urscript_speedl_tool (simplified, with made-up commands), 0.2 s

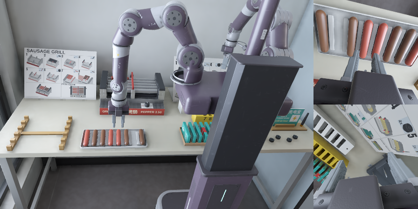R 486 510 1347, 0 100 1, 39 -1 92, 94. L -118 702 897, -1 100 -1, -99 -1 -14, 30. Base. Camera 1610, 6 53 84, 99 -10 0

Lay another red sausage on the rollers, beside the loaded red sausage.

right: speedl(in_tool([0.000, 0.000, 0.000, 0.00, 0.00, 0.00]), a=5)
right: rq_move(0)
left: speedl(in_tool([0.015, -0.003, 0.033, 0.00, 0.00, 0.00]), a=5)
left: rq_move(174)
set_base([0.000, 0.000, 0.00])
